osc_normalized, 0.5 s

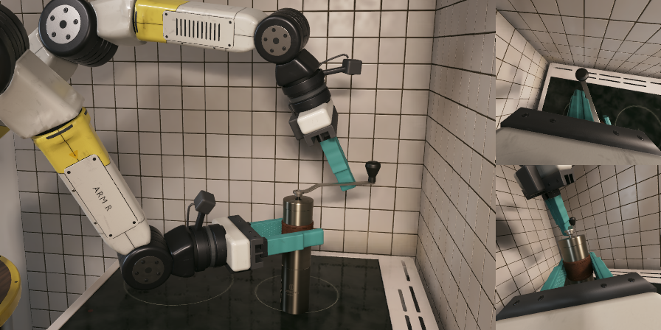R 781 130 1034, 88 48 3, 48 -88 -1, 51. L 842 184 1105, 41 14 -90, -2 -99 -17, 0. Camera 814 -670 1325, -16 96 -22, 99 16 0

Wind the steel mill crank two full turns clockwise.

[0.000, -0.001, 0.000, 0.000, 0.000, 0.000, 0.26, -0.017, 0.017, 0.099, 0.019, -0.022, -0.004, 1.00]
